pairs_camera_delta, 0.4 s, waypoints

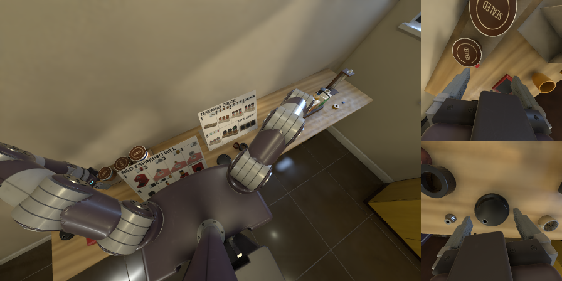R 363 33 970, 0 45 89, 72 -62 31, 94. L -586 218 750, 0 45 89, 84 48 -24, 94. Base. Camera 933, 0 -46 -89

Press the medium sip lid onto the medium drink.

R: position x=+2 y=+5 z=+5 rotation rx=+0.0 ry=-0.1 rz=+0.2 | L: position x=+0 y=+0 z=+0 | base forward=+0 left=+0 turn_left=+0.0
